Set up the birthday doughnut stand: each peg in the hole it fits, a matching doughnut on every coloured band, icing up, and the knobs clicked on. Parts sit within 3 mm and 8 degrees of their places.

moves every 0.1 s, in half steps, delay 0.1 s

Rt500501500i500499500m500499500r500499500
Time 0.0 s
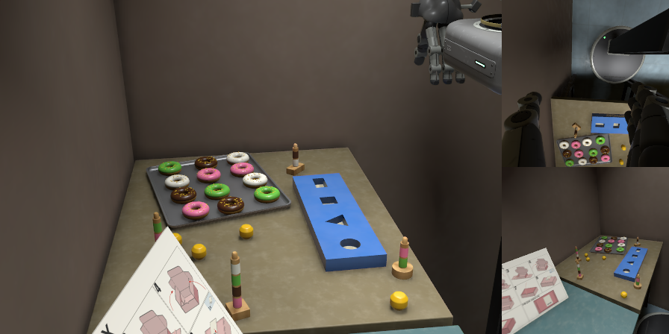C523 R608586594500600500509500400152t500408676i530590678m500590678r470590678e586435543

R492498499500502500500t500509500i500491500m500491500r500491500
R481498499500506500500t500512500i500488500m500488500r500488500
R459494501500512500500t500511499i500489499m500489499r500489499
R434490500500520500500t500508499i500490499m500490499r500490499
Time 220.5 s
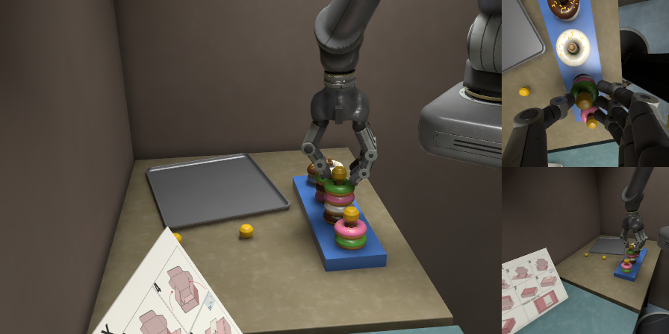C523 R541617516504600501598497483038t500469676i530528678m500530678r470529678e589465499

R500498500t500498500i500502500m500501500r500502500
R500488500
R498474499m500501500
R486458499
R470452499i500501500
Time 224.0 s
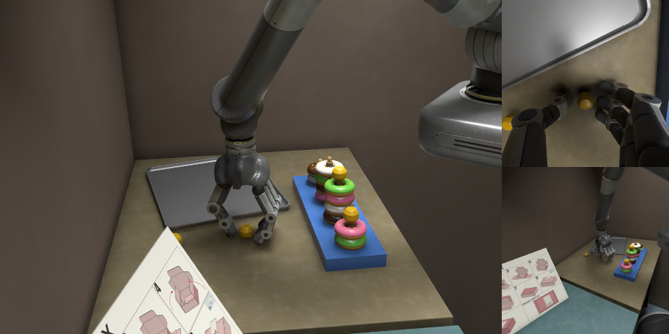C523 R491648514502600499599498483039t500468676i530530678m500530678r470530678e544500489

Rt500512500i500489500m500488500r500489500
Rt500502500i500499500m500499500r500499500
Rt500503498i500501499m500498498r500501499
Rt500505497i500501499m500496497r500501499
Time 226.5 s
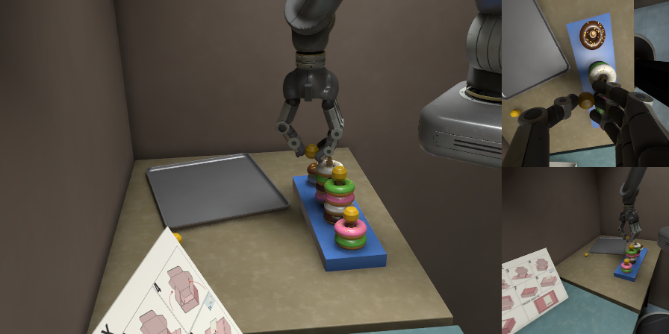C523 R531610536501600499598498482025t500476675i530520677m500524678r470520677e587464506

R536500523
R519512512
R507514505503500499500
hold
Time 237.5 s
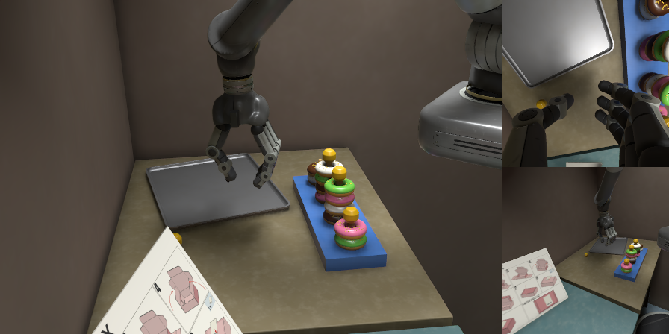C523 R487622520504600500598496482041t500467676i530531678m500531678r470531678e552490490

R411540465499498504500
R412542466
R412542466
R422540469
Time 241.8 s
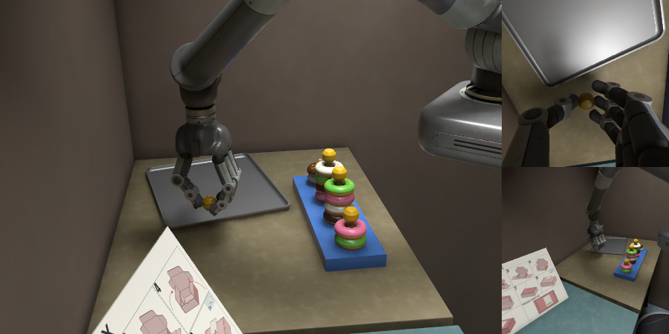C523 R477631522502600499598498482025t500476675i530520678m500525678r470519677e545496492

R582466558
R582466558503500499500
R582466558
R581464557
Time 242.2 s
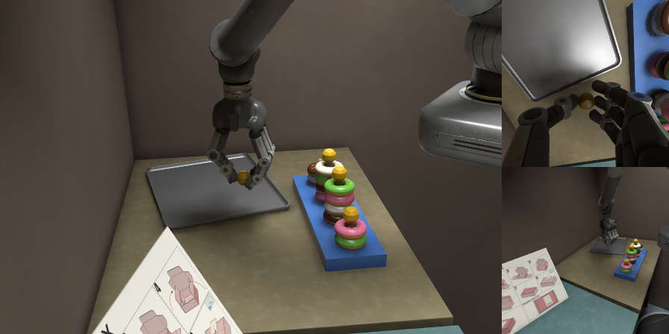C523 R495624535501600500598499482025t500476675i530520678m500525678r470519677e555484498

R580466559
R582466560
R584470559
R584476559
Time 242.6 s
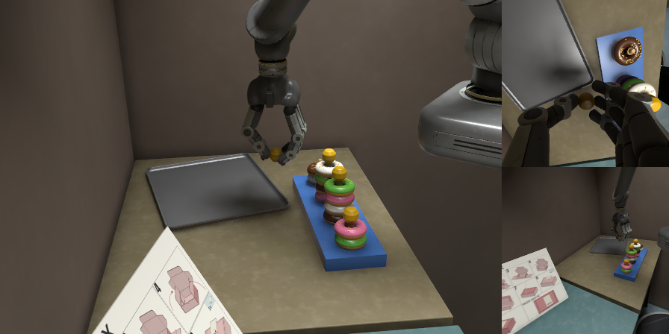C523 R513616548501600500598499482025t500476675i530520678m500525678r470519677e566474505

R582486560
R578500559
R563522546
R544540530
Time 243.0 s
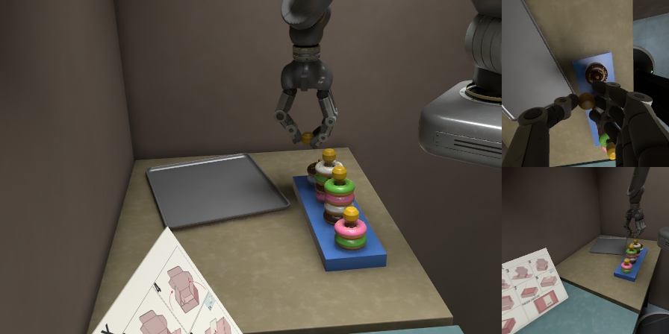C523 R531614560501600500598499482025t500476675i530520678m500525678r470519677e571470512

R524540516
R509530506501500498500
R501516503
hold
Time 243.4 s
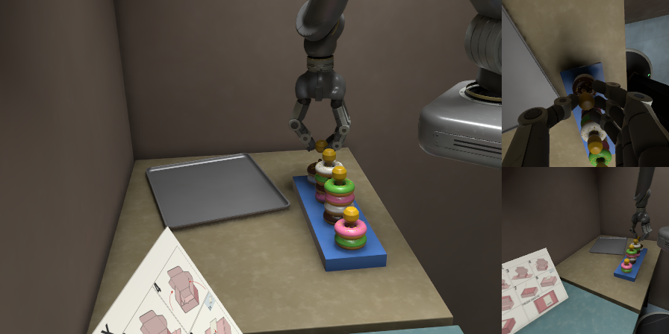C523 R536622563502600500598498482025t500476675i530520678m500525678r470519677e566473515

hold
hold
hold
R498508499
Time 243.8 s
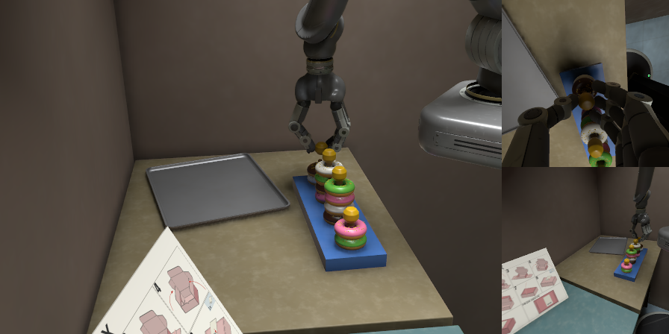C523 R536622563502600500598498482025t500476675i530520678m500525678r470519677e566473515

R496514500
R496518500
R497520501
R500518500
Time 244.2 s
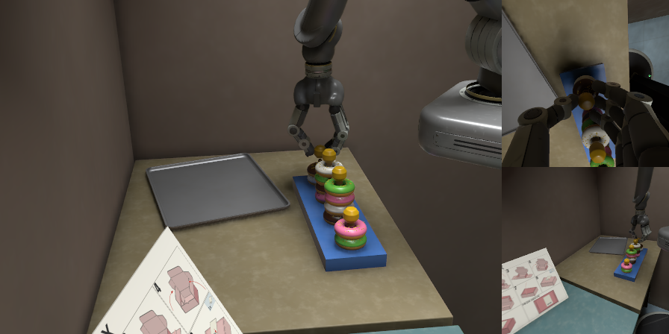C523 R535626563502600500598498482025t500476675i530520678m500525678r470519677e563476516

R502516501t500503500m500494499
R500510500t500501500m500498500
R500504500t500499500i500501500m500501500r500501500
Rt500498500i500503500m500502500r500502500
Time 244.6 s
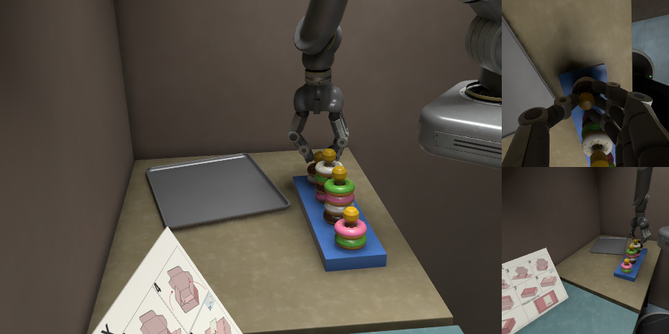C523 R535628564502600500598498483026t500476676i530520678m500525678r470519677e561477517

R503502499t500497500i500504500m500504500r500504500
Rt500496500i500504500m500504500r500505500
Ri500505500m500502500r500505500
Rt500497500i500505500m500500499r500504501
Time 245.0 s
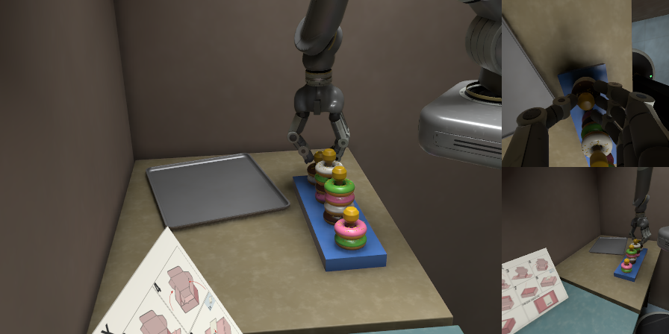C523 R535629563502600500598498482033t500473676i530523678m500529678r470523677e561477517

Rr500504501
R500498500t500498500m500499500
R503494499
R503488499t500504500i500497500m500497500r500497500
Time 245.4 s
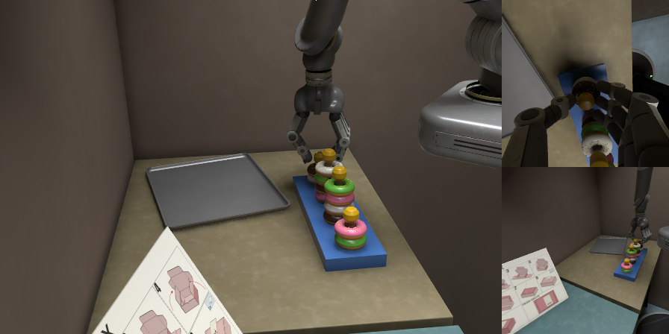C523 R535628563502600500598498482035t500470676i530528678m500528678r470527678e561476517

R503480499i500496500m500495500
R500478500m500495500
R500482500t500505500i500496500m500495500r500496500
R500486500t500504500i500496500m500495500
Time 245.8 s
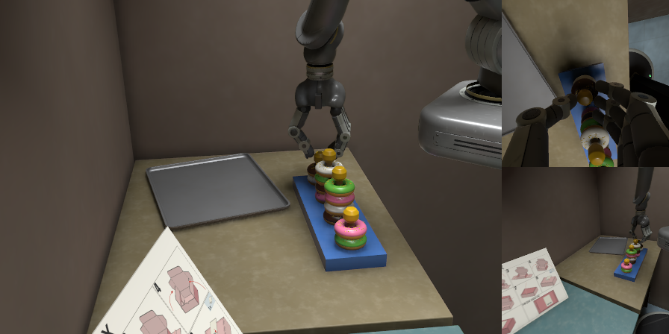C523 R536624563502600500598498482027t500474676i530524678m500524678r470524677e565474515

R500490500t500504500m500495500r500496500
R499492502t500504500i500496500m500495500r500496500
R499494502t500504500i500496500m500495500
R500494500t500504500m500495500r500496500
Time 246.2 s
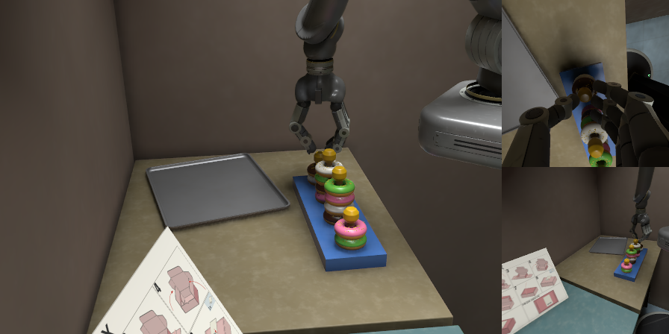C523 R536622563502600500598498482016t500479676i530520678m500518678r470520677e566473515

Rt500504500i500496500m500495500r500496500
Rt500504500i500496500m500495500
Rt500504500m500495500r500496500
R500502500t500504500i500496500m500495500r500496500
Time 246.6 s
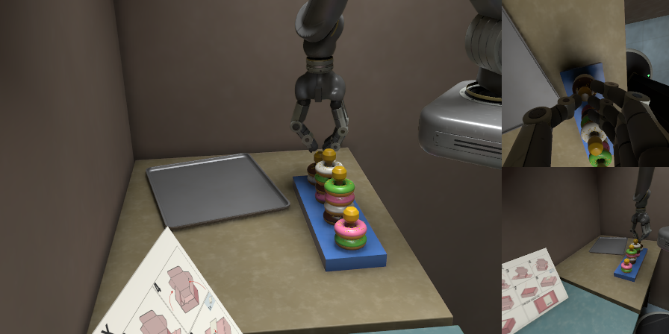C523 R536622563502600500598498483006t500483676i530516678m500513678r470516677e567473515

Rt500504500i500496500m500495500
R500504500t500504500i500496500m500496500r500496500
R500510500t500504501i500496501r500496501
R500516500t500504500i500496500m500500499
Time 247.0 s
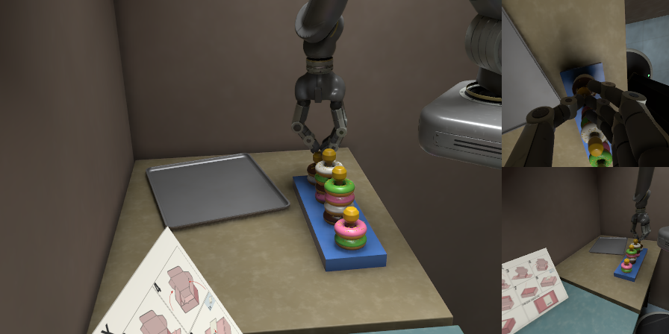C523 R536622563502600500598498482000t500487676i530511678m500509679r470512678e566473515

R503524499t500499500i500496500m500499499r500496500
R503532497499500497500t500503499i500498499m500494498r500498499
R503538497i500500499
R503542497
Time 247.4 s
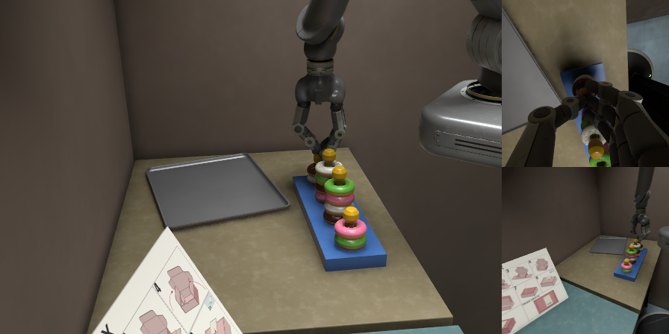C523 R536623563502600500598498482000t500490674i530508678m500512678r470508678e565474516

hold
hold
R503524497t500502500r500501500
R501506498
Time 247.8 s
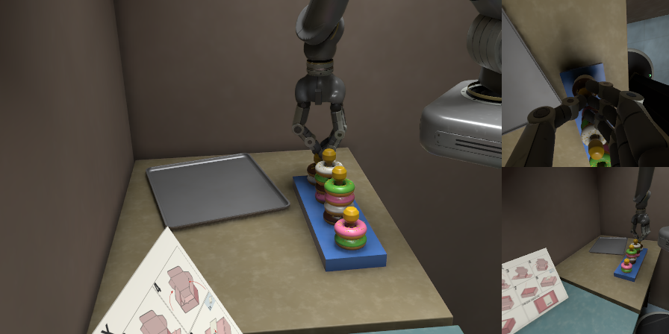C523 R536623563502600500598498482000t500490674i530508677m500513678r470508677e565474516

R501498498
R501492498
R502490501t500498500i500504501m500499499r500504500
Rt500490501i500511501m500509500r500511501
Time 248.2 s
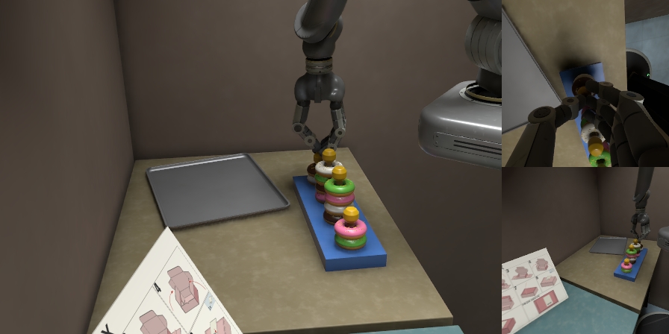C523 R536622563503600500598497483000t500490675i530508677m500509679r470509677e566473515

R500498500t500484501i500515501m500513500r500515501
Rm500514500
Ri500508500
R500502500r500503500
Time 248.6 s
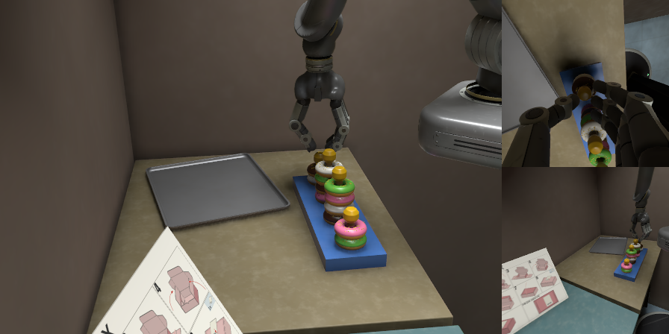C523 R536621563503600500598497482022t500476676i530522678m500522678r470523678e567473514

R500504500
R500504500
R500508500
R500512500
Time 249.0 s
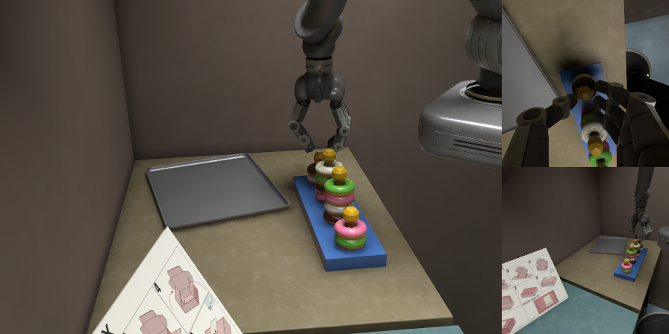C523 R536622563503600500598497482028t500474676i530525678m500525678r470524678e566473515

R500518500
R500524500
R500524500
R500518500t500504500i500496500m500495500r500495500
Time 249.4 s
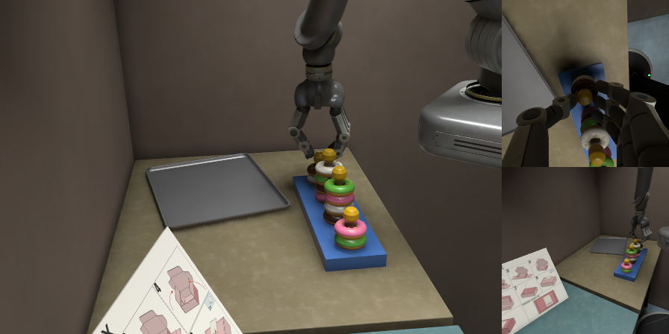C523 R536627563503600500598497482028t500473676i530525678m500525678r470524678e562476516

R499512502t500505500i500495500m500494500r500494500
R497506501t500499500m500499500
R497504501t500501500i500501500m500498499r500499500
Rt500504498i500500499m500496498r500499499
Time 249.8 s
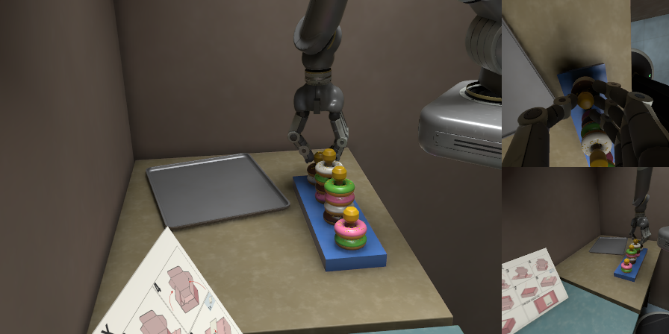C523 R535628563503600499598497482027t500474676i530520678m500524679r470519678e561477517

Rt500508498i500499499m500494498r500498499
R500498500
R500494500
R502490501i500498500m500493498
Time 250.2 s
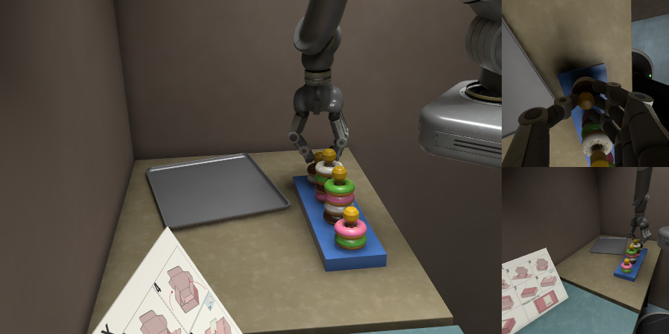C523 R535628563503600500598497482025t500476676i530520677m500525679r470518678e561477517

R502490501m500492498
Rr500499499
hold
hold
hold
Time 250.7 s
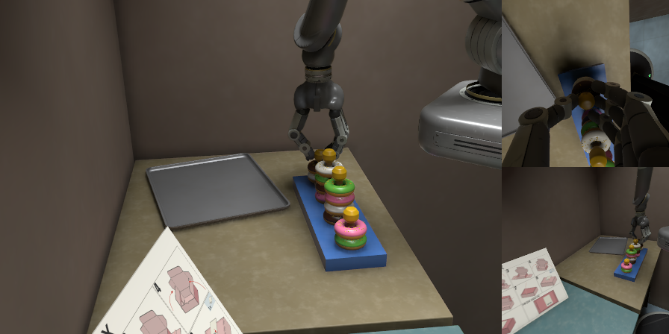C523 R535627563503600500598497482025t500477676i530519677m500525679r470516677e562476516

R501504498
R501508498t500504499m500493499
R500508500t500501500m500498500
R502506501t500499500i500501500m500501500r500501500
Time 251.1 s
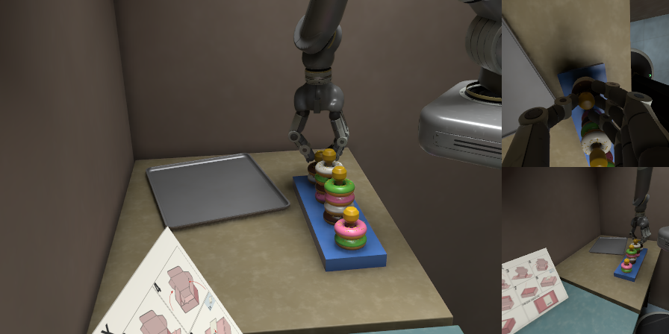C523 R536628563503600499598497482025t500476676i530519677m500525679r470516677e561477517

Rt500498500i500503500m500502499r500503500
Rt500497499i500504500m500503499r500504500
Rt500495500i500505500m500504500r500505500
Rt500493500i500508501m500505500r500510501
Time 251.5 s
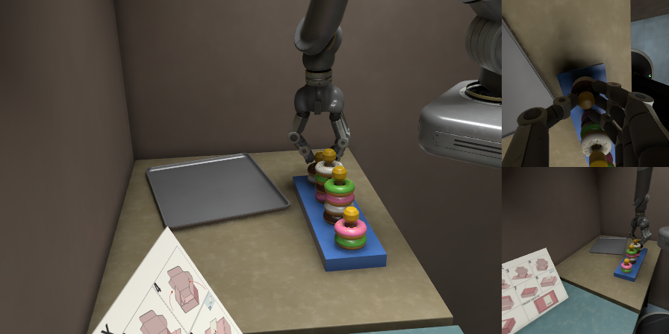C523 R536629563503600500598497482031t500473675i530522677m500528678r470520677e561477517

R502498501i500507501m500503500r500509501
Rr500507501
Ri500503500m500500499
Rr500502500
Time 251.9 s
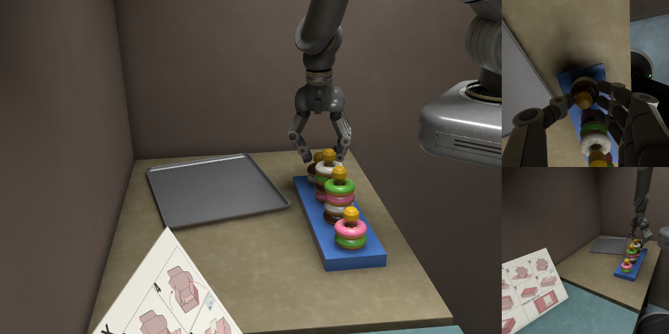C523 R536629563503600500598497482039t500468676i530529678m500530678r470529678e561477517

R498498499
R500490500i500501500r500501500
R501478503t500496500i500505500m500504500r500505500
R499460514t500490500i500511500m500510500r500511500
R496444531t500490500
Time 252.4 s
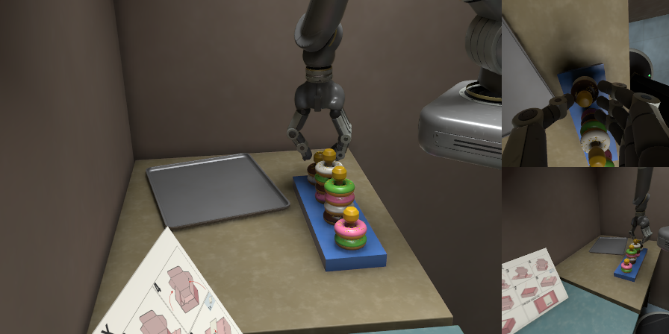C523 R536625564503600499598497482043t500466676i530532678m500532678r470532678e565474516

R496436550499500502500
R493434566501500503500
R493436579501500503500
R490440580
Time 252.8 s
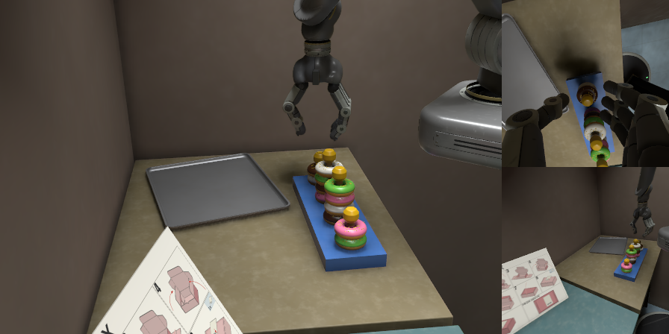C523 R535611576501600500598499482059t500458676i530540678m500540678r470540678e571470519

R493446572499500502500
R496454561
R497468542
R497482525
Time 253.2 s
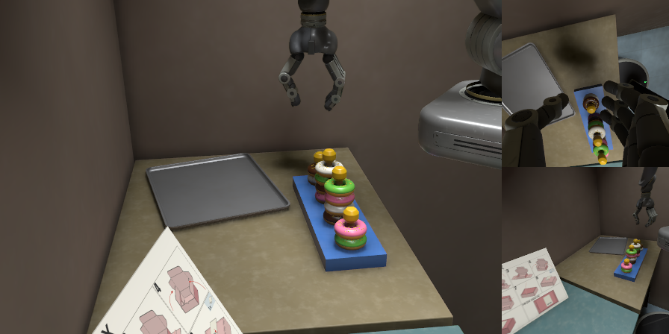C523 R534599591500600499598500483059t500458676i530540678m500540678r470540678e572470523

R497492512
hold
hold
hold
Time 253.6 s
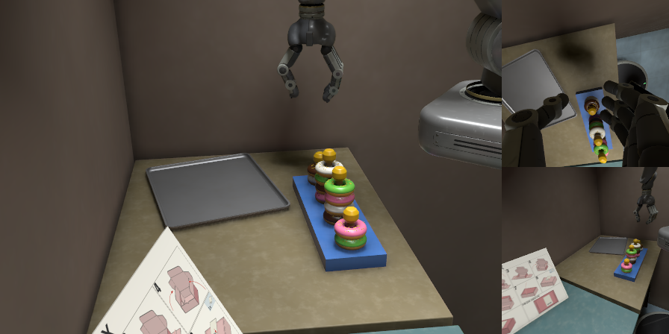C523 R533598593500600500598500483059t500458676i530540678m500540678r470540678e572470524

hold
hold
hold
hold
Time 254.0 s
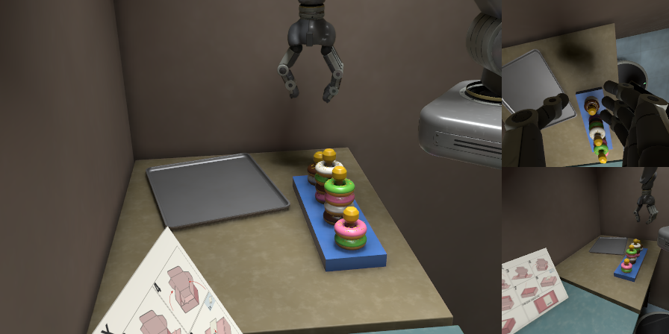C523 R533598593500600500598500483059t500458676i530540678m500540678r470540678e572470524

hold
hold
hold
hold
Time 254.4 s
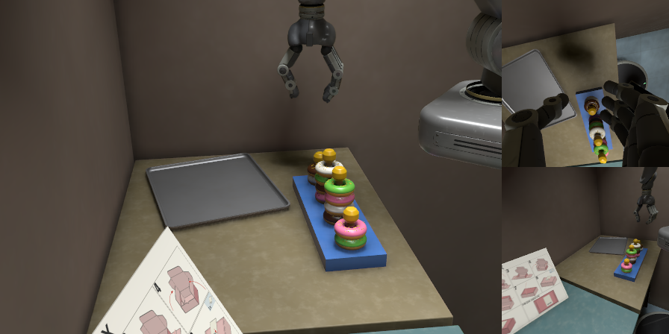C523 R533598593500600500598500483059t500458676i530540678m500540678r470540678e572470524

done
